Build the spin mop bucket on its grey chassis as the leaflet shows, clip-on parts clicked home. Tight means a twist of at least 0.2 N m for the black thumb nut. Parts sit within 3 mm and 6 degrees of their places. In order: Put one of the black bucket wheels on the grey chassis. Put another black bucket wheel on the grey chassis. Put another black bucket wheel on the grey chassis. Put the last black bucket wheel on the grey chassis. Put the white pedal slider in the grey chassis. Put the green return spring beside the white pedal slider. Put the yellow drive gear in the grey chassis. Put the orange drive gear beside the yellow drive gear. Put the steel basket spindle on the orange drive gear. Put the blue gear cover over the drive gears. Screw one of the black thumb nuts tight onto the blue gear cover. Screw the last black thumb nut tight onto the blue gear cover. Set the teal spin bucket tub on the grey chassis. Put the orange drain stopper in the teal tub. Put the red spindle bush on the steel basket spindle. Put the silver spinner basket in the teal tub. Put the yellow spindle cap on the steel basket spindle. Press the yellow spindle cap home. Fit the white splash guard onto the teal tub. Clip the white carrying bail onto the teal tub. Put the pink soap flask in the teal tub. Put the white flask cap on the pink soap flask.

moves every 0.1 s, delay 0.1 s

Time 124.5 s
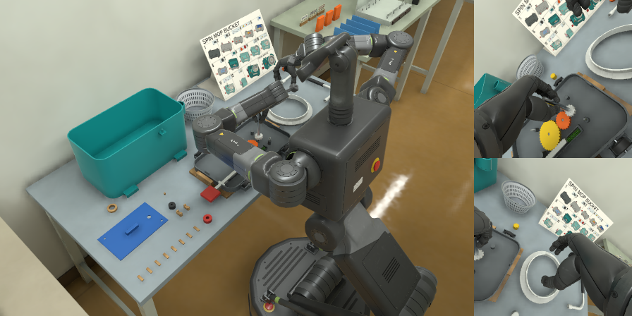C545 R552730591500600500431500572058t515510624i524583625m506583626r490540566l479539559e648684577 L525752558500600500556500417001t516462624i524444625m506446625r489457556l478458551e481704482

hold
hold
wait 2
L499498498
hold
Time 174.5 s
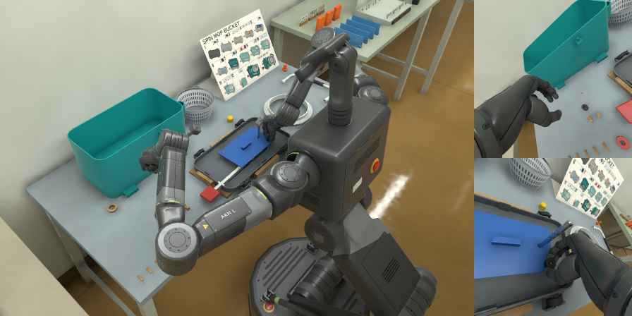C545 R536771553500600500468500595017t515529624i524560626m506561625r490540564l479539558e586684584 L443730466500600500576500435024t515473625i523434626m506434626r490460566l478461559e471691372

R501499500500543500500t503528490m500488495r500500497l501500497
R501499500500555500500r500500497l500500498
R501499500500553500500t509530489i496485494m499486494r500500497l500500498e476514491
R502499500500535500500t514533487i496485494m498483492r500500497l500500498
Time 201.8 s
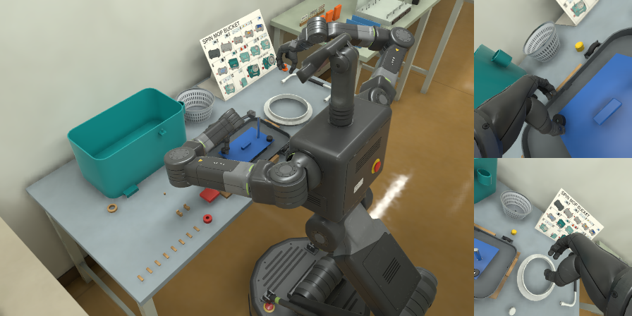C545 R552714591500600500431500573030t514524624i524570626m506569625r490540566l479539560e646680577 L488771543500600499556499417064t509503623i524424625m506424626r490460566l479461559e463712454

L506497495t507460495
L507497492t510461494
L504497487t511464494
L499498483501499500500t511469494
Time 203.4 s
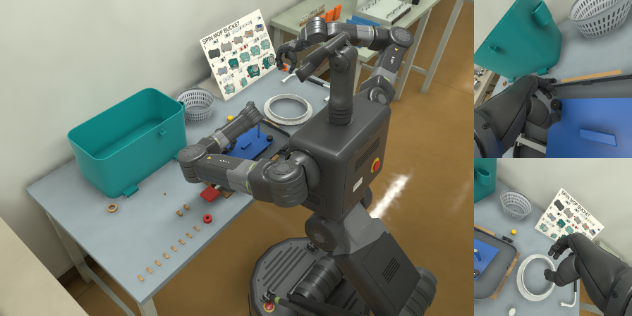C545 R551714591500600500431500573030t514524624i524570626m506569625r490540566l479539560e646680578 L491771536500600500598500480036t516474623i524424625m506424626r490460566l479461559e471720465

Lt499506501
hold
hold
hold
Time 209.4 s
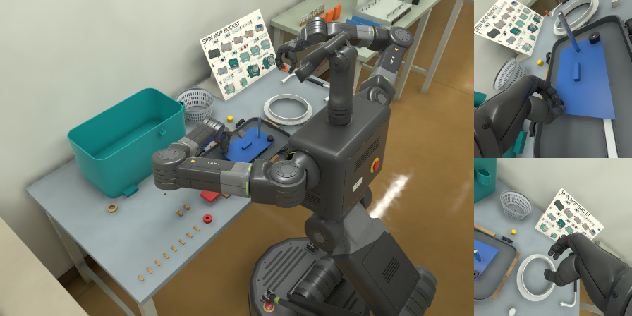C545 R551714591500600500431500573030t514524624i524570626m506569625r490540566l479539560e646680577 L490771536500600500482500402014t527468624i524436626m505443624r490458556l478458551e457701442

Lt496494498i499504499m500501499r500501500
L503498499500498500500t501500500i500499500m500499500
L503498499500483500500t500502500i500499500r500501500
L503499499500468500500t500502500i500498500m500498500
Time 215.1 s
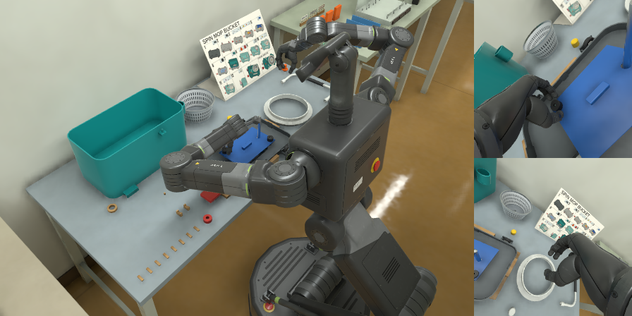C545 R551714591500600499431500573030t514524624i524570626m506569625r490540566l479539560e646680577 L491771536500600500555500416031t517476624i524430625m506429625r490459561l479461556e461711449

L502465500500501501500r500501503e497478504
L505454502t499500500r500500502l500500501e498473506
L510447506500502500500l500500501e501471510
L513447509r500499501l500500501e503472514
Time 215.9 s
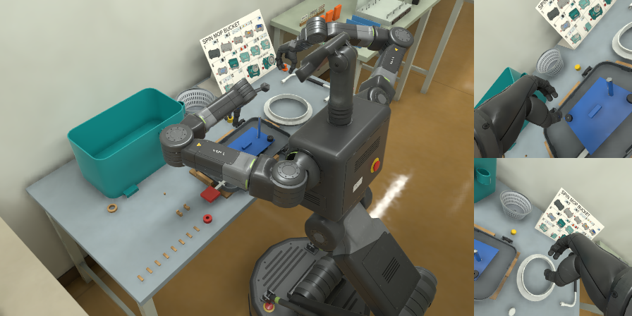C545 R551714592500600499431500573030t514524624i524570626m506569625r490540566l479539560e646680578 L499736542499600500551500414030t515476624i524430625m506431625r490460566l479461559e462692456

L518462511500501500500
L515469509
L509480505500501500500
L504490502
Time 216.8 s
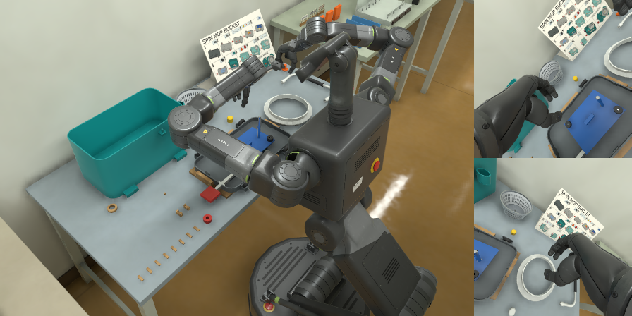C545 R551714591500600499431500573030t514524624i524570626m506569625r490540566l479539560e646680578 L506720547499600500550500413030t515476624i524430625m506431625r490460566l479461559e467683465

B519517519
B529526529
B537535538
B543540544
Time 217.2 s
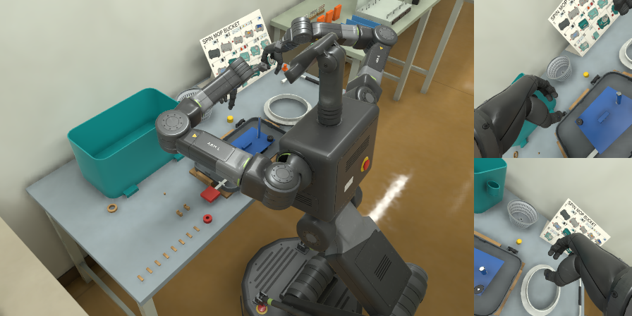C545 R532714589499600500427500568030t514524624i524570626m506569625r490540566l479539560e631680580 L490720541499600500555501416030t515476624i524430625m506431625r490460566l479461559e458683459

B547545548
B549547551
B548547551
B547545550
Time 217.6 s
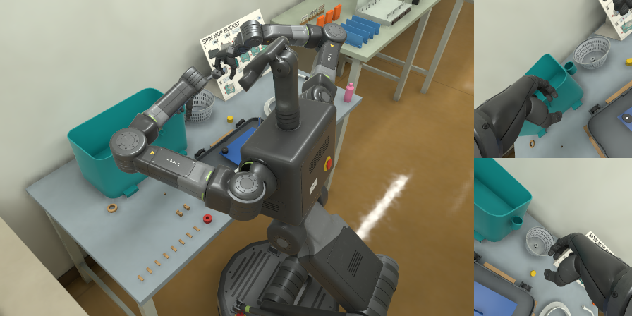C545 R487714579500600499418500558030t514524624i524570626m506569625r490540566l479539560e589680584 L451721526499600500566500425030t515476624i524430625m506431625r490460566l479461559e433683441

B544541545
B538535539
B531529532
B522520523
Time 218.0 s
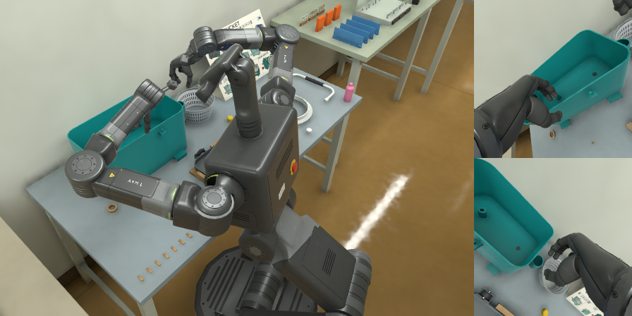C545 R448714564501600500412501547030t514524624i524570626m506569625r490540566l479539560e547680582 L420721508500600500575500434030t515476624i524430625m506431625r490460566l479461559e411683420

B513512514
hold
hold
hold
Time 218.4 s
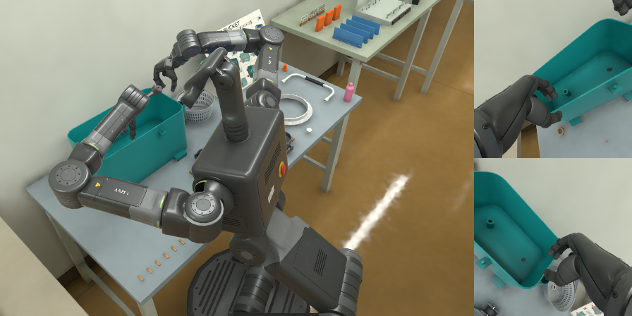C545 R439714559500600500410500544030t514524624i524570626m506569625r490540566l479539560e533681580 L412720502500600500577500436030t515476624i524430625m506431625r490460566l479461559e404682412

hold
hold
hold
hold
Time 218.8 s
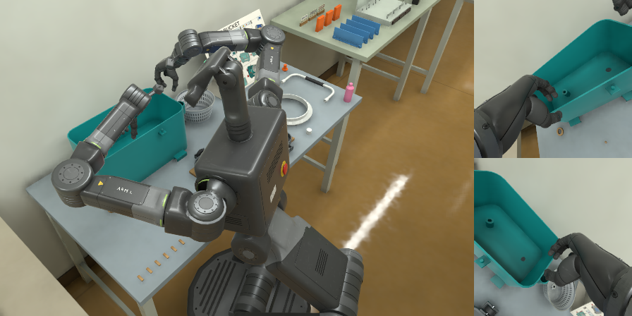C545 R439714560500600500410500544030t514524624i524570626m506569625r490540566l479539560e533680580 L412721502499600500577500436030t515476624i524430625m506431625r490460566l479461559e404683412

hold
hold
hold
R487499497500501500500 L508499509
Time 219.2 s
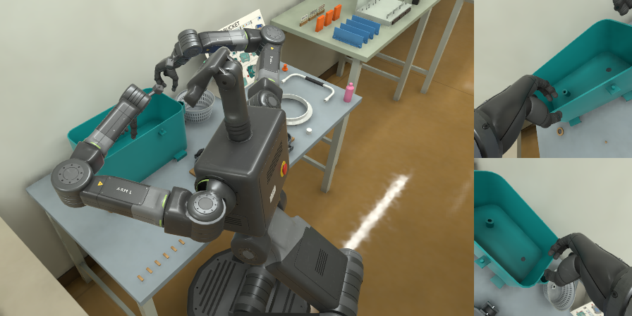C545 R439714560500600499410500544030t514524624i524570626m506569625r490540566l479539560e533680580 L412720502499600500577500436030t515476624i524430625m506431625r490460566l479461559e404683412

R472500495500503500500 L516500521500501500500
R459501494500505500500 L524503532500502500500
R452501494500506500500 L525508534500502500500
R448500492500507500500e447477490 L520513525
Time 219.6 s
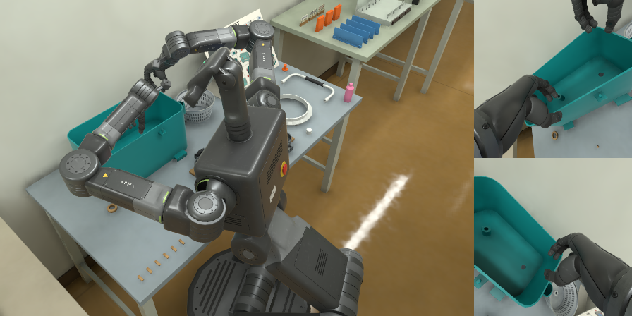C545 R427715558501600499412501548030t514524624i524570626m506569625r490540566l479539560e523675580 L419721512500600499576500435030t515476624i524430625m506431625r490460566l479461559e407683420

R448500492501507501500 L510516512
R449499491501507501500 L503511502
R449500492501507501500
R449502493500507501500
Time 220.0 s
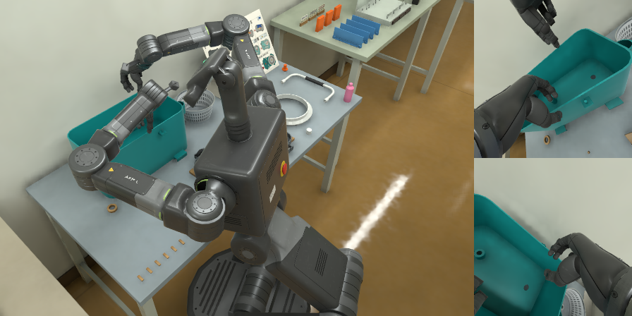C545 R405715555501600499417501556030t514524624i524570626m506569625r490540566l479539560e501667574 L422727517499600499576500435030t515476624i524430625m506431625r490460566l479461559e409686428

R450506493500507501500
R456513494500506501500
R464519495501505500500
R478522497501504500500e476508487
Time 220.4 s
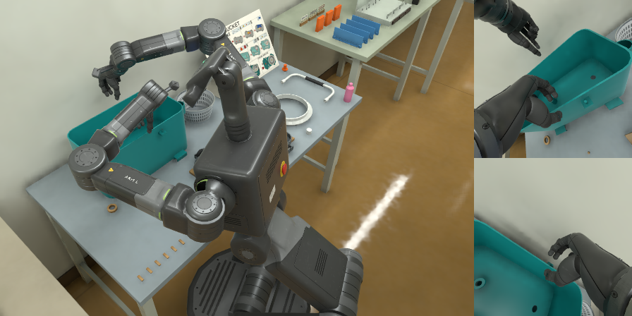C545 R386720553501600499423501564030t514524624i524570626m506569625r490540566l479539560e482667565 L422727517499600499576500435030t515476624i524430625m506431625r490460566l479461559e409686428

R490521498e487507494
R499513499
hold
hold
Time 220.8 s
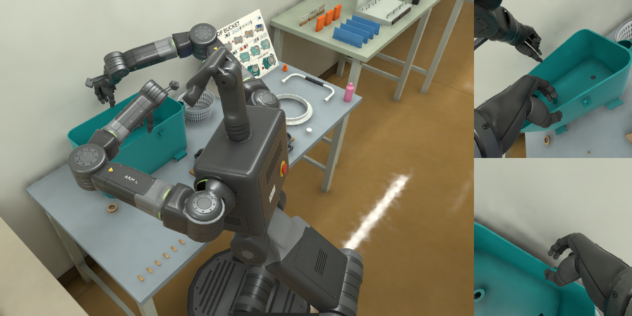C545 R382727553501600500425501566030t514524624i524570626m506569625r490540566l479539560e475670562 L422727517499600499576500434030t515476624i524430625m506431625r490460566l479461559e409685428

hold
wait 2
R500498498 L501499499
R500497498
hold
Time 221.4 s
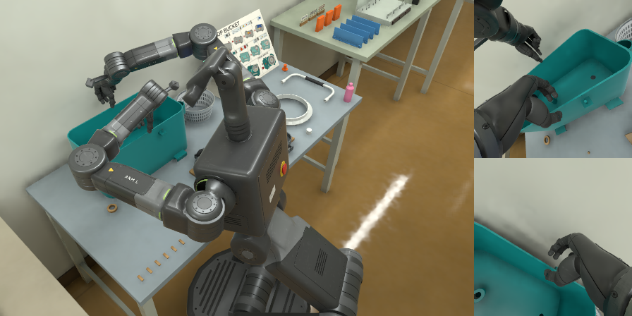C545 R382727552500600500425500566030t514524624i524570626m506569625r490540566l479539560e475670562 L422727517499600499576500434030t515476624i524430625m506431625r490460566l479461559e409685428

hold
hold
R501507499 L501508498
R501515499 L500516498
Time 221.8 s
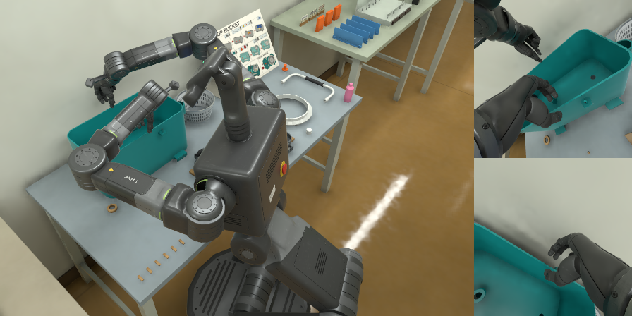C545 R381727552500600500425500566030t514524624i524570626m506569625r490540566l479539560e475670562 L422727517499600499576500434030t515476624i524430625m506431625r490460566l479461559e409685428

R501519499500501500500 L500519498e499508500
R501515499 L500515499
R501513499 L501512499
R501511499 L501512499
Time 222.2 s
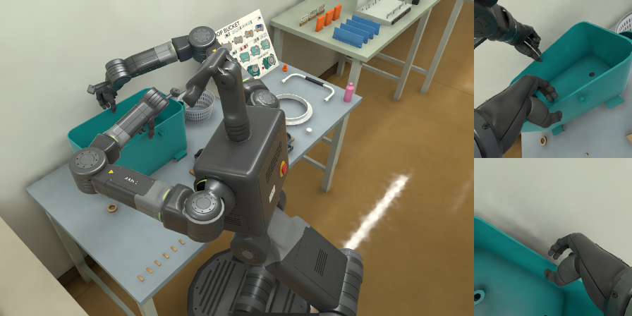C545 R382734552500600500425501566030t514524624i524570626m506569625r490540566l479539560e475673563 L422734517499600499576500434030t515476624i524430625m506431625r490460566l479461559e409688428

R501510498 L501510499
R501507498 L501507499
hold
L500500498
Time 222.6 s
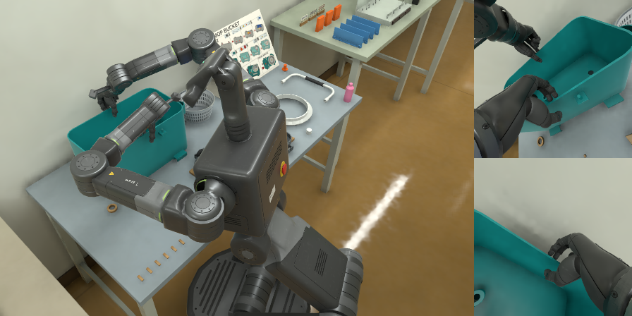C545 R382738552500600500425500566030t514524624i524570626m506569625r490540566l479539560e474675563 L423738517500600499576500434030t515476624i524430625m506431625r490460566l479461559e409691428

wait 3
Rt501504500i500494500m500495500 L500499499500501500500t500495500i500504500m500504500
hold
R500499499i500494500m500495500 Lt500495500i500504500m500504500
Rt500503501i500494500m500495500 Lt500495500i500504500m500504500
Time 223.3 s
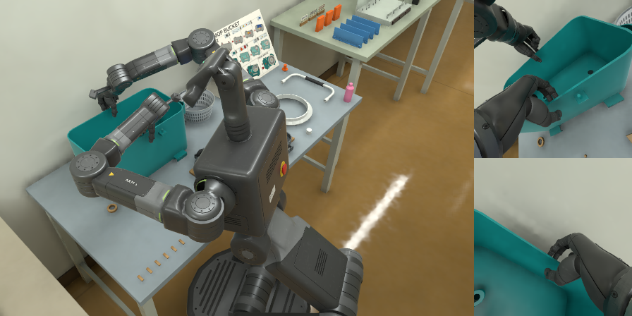C545 R382738552500600500425500566023t515527624i524565626m506566625r490540566l479539560e474675563 L422738517499600499575500434024t515472624i524433625m506434625r490460566l479461559e409691428

Ri500494500m500495500 Lt500496500i500504500m500504500
Rt500504500i500494500m500495500 Lt500496500i500504500m500504500
Rt500506500i500494500m500495500 Lt500495500i500505500m500504500
Rt500506500i500494500m500495500 Li500505500m500504500
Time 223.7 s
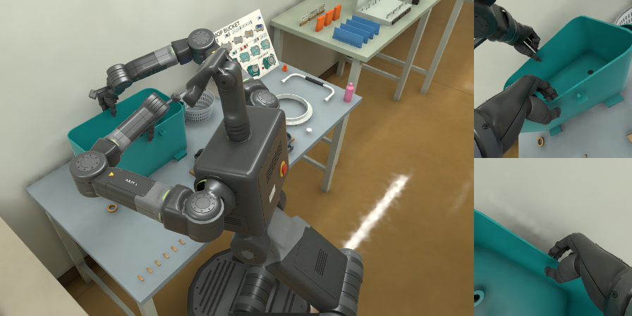C545 R382738552500600500425500566014t515530625i524558626m506560625r490540566l479539560e474675563 L422738517500600499575500434014t515467625i524438625m506438625r490460566l479461559e409691428

Rt500505500i500494500m500495500 Lt500495500i500505500m500504500
Rt500506500i500498500m500495500 Lt500495500i500505500m500504500
Rt500506500i500499499m500495500 Lt500495500i500505500m500504500
Rt500504500i499499499m500500499 Lt500500499i500505500m500505500
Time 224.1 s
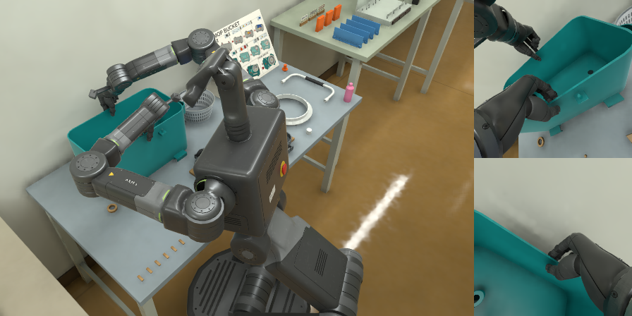C545 R381738552500600500425500566002t515537625i524554627m506554626r490540566l479539560e474675563 L422738517500600499575500434004t515462625i524444625m506443625r490460566l479461559e409691428

Rt501513495i498489496m499493496r500500499l500500499 Lt500501499i500501499m500505500
Rt503526488i496483493m499487492r500500497l501500497 L501499499t500490497i499504498m500502498
Rt505535481i494480491m499483490 Lt502476491i498509496m499506495r500500498l500499498
Rt504536481i493482492m499486492r500500497l501501497 Lt504464484i496514494m499511493r500500497l501500497
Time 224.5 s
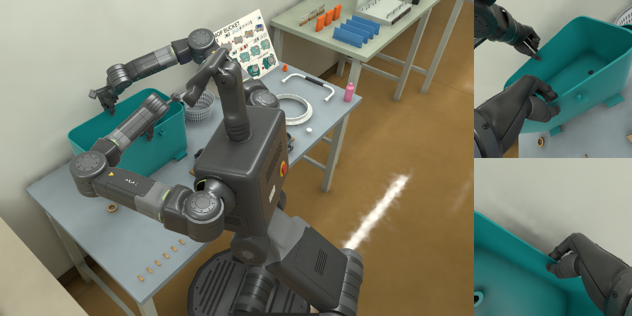C545 R381738552500600500425500566000t515538625i525551626m506552625r490540565l479539559e474675563 L422738517500600499575500434001t515463625i524447625m506447625r490460566l479461559e409691428

R501498498r500500497l501500497 Lt505463481i496516493m499513493l501499497
R501493499 L500493499i496517492r500500497l501499497
R501483499i493481491r500500497l500500498 L500484499t505465482r500500497
R500478499500503500500 L497479496500503500500m496513492l500500498
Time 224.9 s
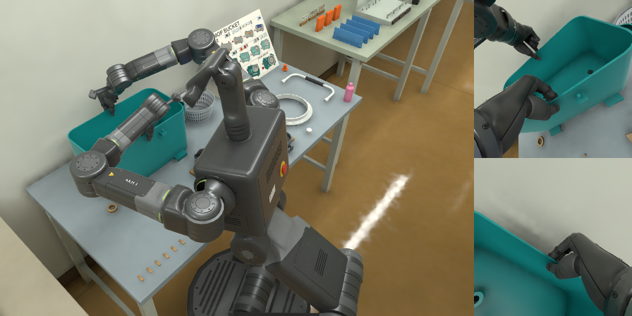C545 R382738552501600500425501566000t515539625i525551626m504552625r491540561l480539555e474675563 L423738517500600499575500434000t516460625i525447625m509447624r490460563l479460556e409691428

R501480499500508501500r499500497l500500498 L493482489500508500500t503464481r500500497l500500498
R503488499500512500500 L487490483500512500500
R504492499500515500500r500501498l500501498 L483493480501515500500m497512493r500499497l500499498
R505495500500516500500 L482495480501517500500e490502466
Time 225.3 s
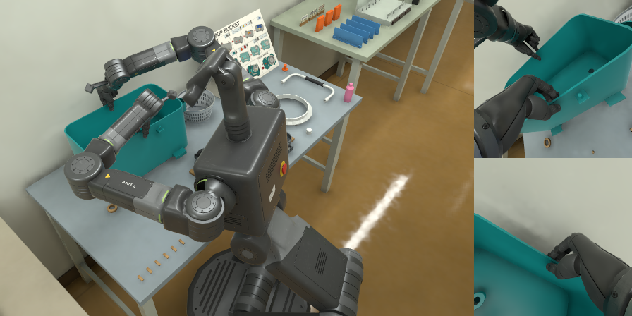C545 R382732553500600499432501573000t515538625i525551626m504551625r490540558l479539553e473672561 L420733513499600499569500427000t517461625i528448625m508447624r491460559l479460553e407689422

R507497499500517500500 L482497480500518500500e491503466
R510497499501517500500i493481491r499501499l500501499 L482498481500518500500r499499499l500499499e493504468
R511498498501517500500 L483498482500518499500
R513497496500517500500e494495493 L484497483501518500500
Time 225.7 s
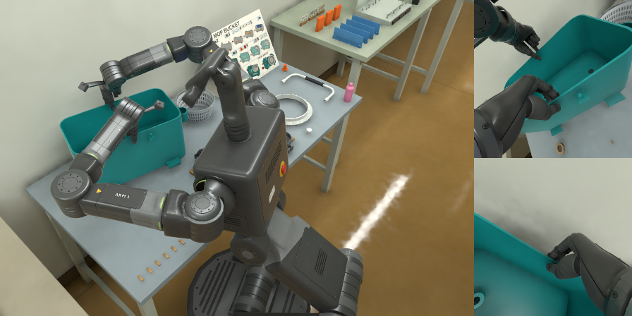C545 R384732553500600500451500587000t515538625i525551626m504551625r490541557l479541551e471671559 L412732506499600499550500413000t517460625i528448625m509447624r490459557l479459552e403690408

R515497495500517499500r500502499l500501500e496495494 L486497483501518500500t503464481i491517492r500499499
R517497495500517499500e496497495 L486497484500517500500
R518498494500517499500e496498496 L486498486500517500500
R518497493500517500500e497498496 L487498487500518500500
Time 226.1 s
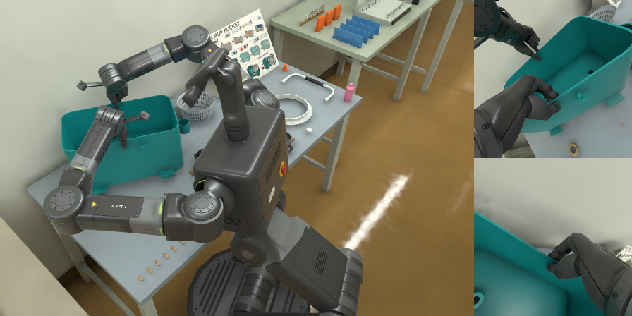C545 R390732552500600500473500596000t514539625i524551626m504552625r490543556l478542551e470669557 L405732499499600500527500404000t517460625i526447625m509447624r490458556l478458551e402693398

R520497492500517500500e497498497 L488498488500518500500
R521497492500517500500e498499498 L489498490500517500500
R521497491500517499500e498498497 L489497491500517500500
R522498490500517499500 L490498492500517500500
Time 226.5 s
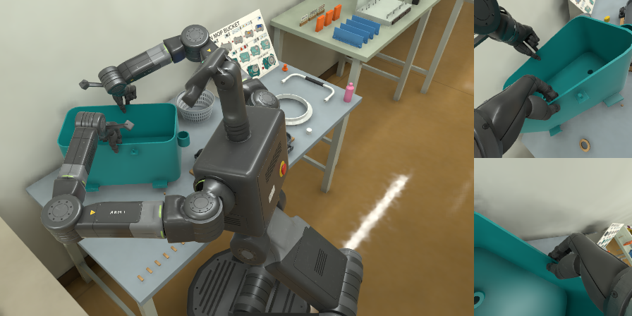C545 R398731549500600500497500600000t514539624i524551626m504552625r490543556l478542551e470668556 L400732495499600500503500400000t517460625i526447625m509447624r490458556l478458551e402695394

R521497489500517500500 L490498493500517500500
R521497489500517500500e499496497 L490498494500518500500
R522498488499517499500e499492495 L491497495500518500500
R522498487499517499500e498488492 L492497496500517500500t505465481i493518490
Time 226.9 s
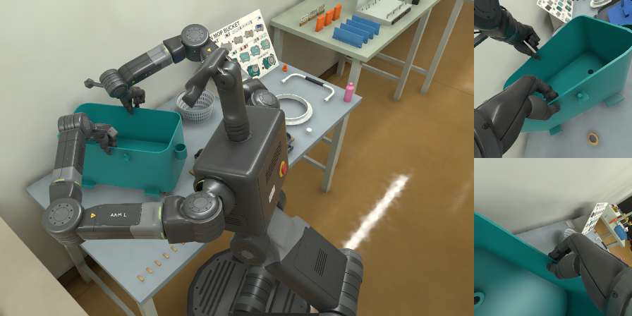C545 R406732545500600500521500598000t514539624i524551626m504552625r490543556l478542551e469667556 L395732492500600500479500402000t517460625i526447625m509447624r490458556l478458551e402698394

R522497486500517500500e499485491 L492498497500517501500
R522497485500517500500e498487491 L492498498500517501500
R522497483500517500500 L492497498500517500500
R521498483500517499500 L494498499500517500500
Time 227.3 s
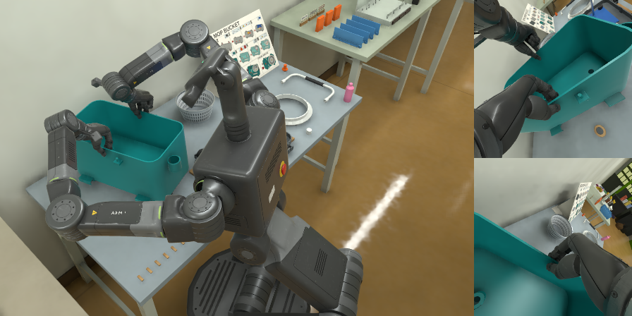C545 R415732540500600500544500590000t514539624i524551626m504552625r490543556l478542551e470661553 L391732491499600500457500410000t517460625i526447625m509447624r490458556l478458551e402699399

R520498482500517499500 L494498499500518500500
R519498482499516500500e498492493 L495498500500516500500
R517498482499514500500e499488491 L497498500500514501500
R514500486500511500500t505535481i494480490 L499500499500511501500
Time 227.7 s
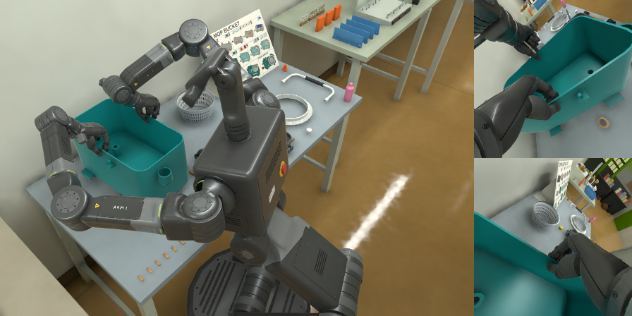C545 R423732533500600500564500577000t514539624i524551626m504552625r490543556l478542551e469660552 L389732491500600500437500423000t517460625i526447625m509447624r490458556l478458551e403699406

R509506490500507500500 L500506498500507500500
R504507495 L501508499500503500500
R502503497
hold
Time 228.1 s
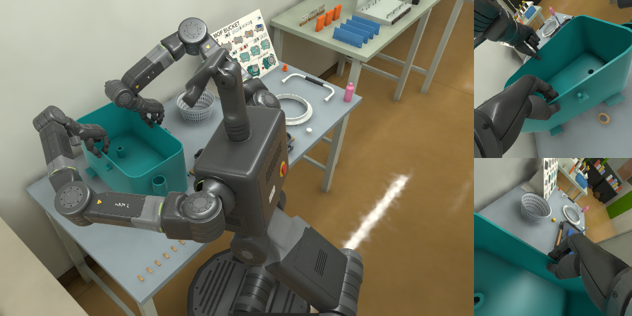C545 R426734529500600500572500569000t514538624i525551626m504552625r490543556l478542551e468659550 L388735491500600500429500430000t517460625i526447625m509447624r490458556l478458551e403700410

hold
R501497499
hold
Ri493479490
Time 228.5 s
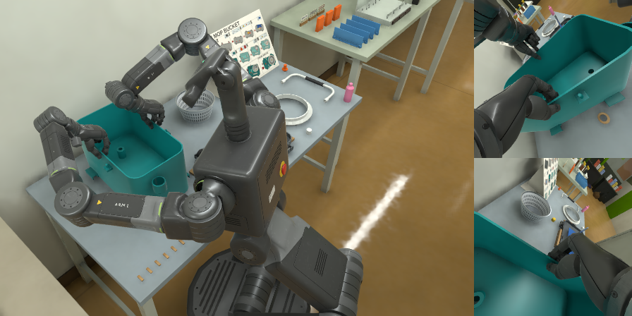C545 R427734529500600500572500570000t515539624i525551626m504552625r490543556l478542551e468659550 L388735491499600501429500430000t517460625i526447625m509447624r490458556l478458551e403700409

hold
R501498500 L501497499500501500500
hold
R501498499
